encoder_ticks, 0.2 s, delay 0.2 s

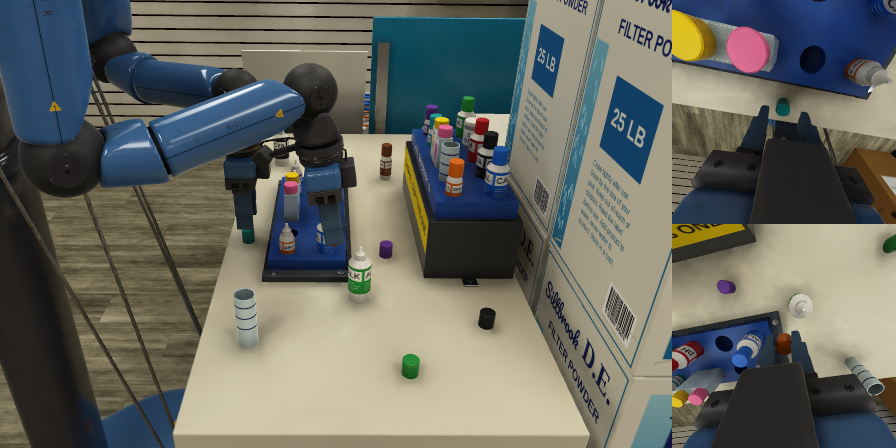R joints -14 -10 114 -4 -96 25, 396 -152 103, 15 -3 -99, -21 -98 0, 22. L joints -47 -12 107 0 -95 36, 272 12 55, 1 0 -100, -19 -98 0, 42. Torso joints 845. Base. Camera 235 -916 566, 18 85 -50, 98 -20 1
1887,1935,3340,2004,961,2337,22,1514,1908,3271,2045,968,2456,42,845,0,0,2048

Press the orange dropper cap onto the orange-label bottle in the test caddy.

1888,1935,3336,2005,965,2336,0,1515,1908,3262,2045,977,2454,42,845,0,0,2048
